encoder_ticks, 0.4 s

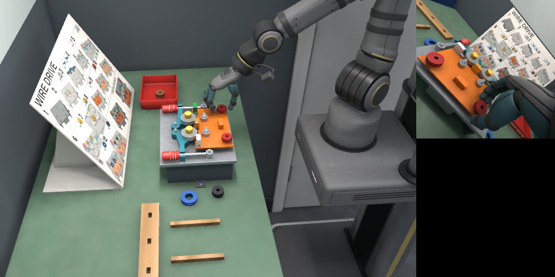R joints -32 -20 -42 140 -14 19 -2, 399 -43 927, 0 -1 -100, 100 3 0, 31, tips 13 17 105, 20 61 106, 6 61 105. Torso joints 485. Base. Camera 507 832 1583, -6 -75 -66, -100 8 0
1687,1824,1574,3639,1883,2265,2024,31,13,17,105,20,61,106,6,61,105,485,0,0,2048

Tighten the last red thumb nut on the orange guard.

1158,1514,1071,3427,1863,2599,1357,31,12,17,105,20,61,106,6,61,105,485,0,0,2048
